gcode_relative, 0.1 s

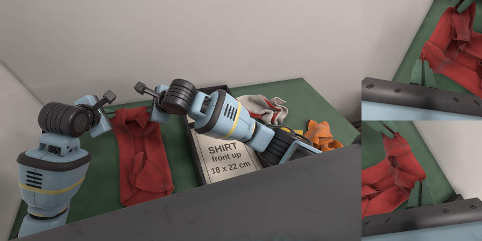R 544 -18 955, 58 36 -73, 81 -37 46, 4. L 552 119 958, 65 -23 -73, -76 -25 -60, 4. Base. Head -15 52. Camera 135 -19 1398, 59 -16 -79, -26 -97 0

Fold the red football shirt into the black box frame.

T1 G91 G1 X0.0 Y0.0 Z0.0 A0.0 B0.0 C0.0 S5.6
T2 G91 G1 X0.0 Y0.0 Z0.0 A0.0 B0.0 C0.0 S5.5
M100 (base) -16.3 0.0 0.0
